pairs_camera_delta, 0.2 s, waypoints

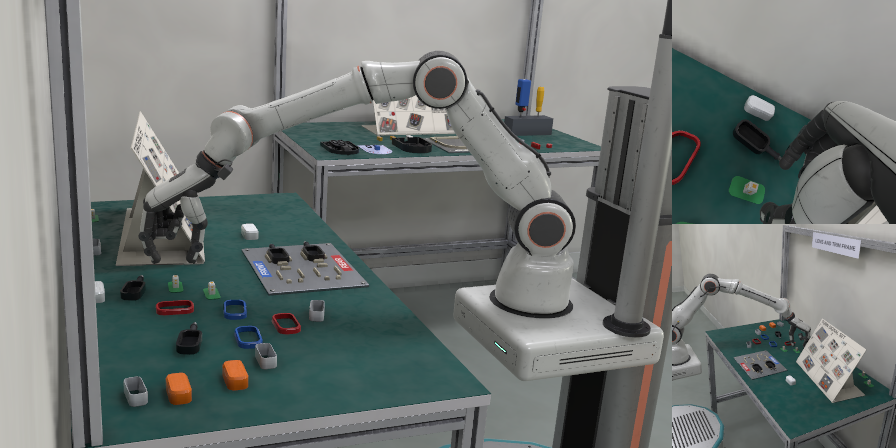R -336 63 1679, -2 95 33, -100 0 -6, 30, tips 22 31 176, 22 103 178, 9 62 105, -14 57 94, -31 55 85. Base. Camera 1459, 4 -95 -31

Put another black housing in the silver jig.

position x=-44 y=+11 z=-31 rotation rx=-0.2 ry=+2.5 rz=+1.9 grip=-1 thumb thumb_x=+0 thumb_y=+0 thumb_z=+0 index index_x=+0 index_y=+0 index_z=+0 middle middle_x=+0 middle_y=+0 middle_z=+0 ring ring_x=+0 ring_y=+0 ring_z=+0 little little_x=+0 little_y=+0 little_z=+0 | base forward=+0 left=+0 turn_left=+0.0
